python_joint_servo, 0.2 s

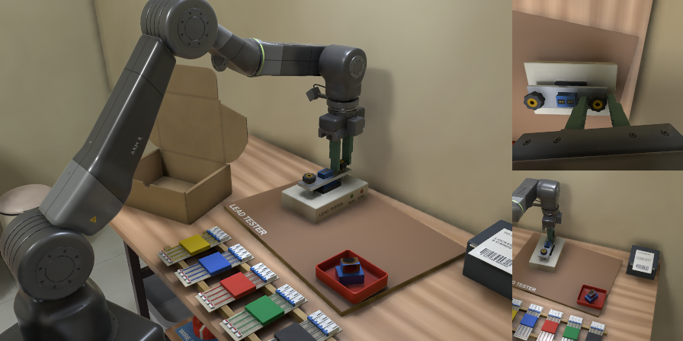R joints 18 49 52 0 79 -96, 644 -261 97, -1 0 -100, 98 -21 -1, 33. Torso joints 343. Camera -302 -662 573, 75 50 -43, 54 -84 -5
arm.servo_j([0.317, 0.859, 0.913, -0.001, 1.374, -1.681])
arm.gripper.move(0.033)
torso.move(0.343)

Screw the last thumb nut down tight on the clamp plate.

arm.servo_j([0.317, 0.859, 0.913, 0.000, 1.375, -1.694])
arm.gripper.move(0.020)
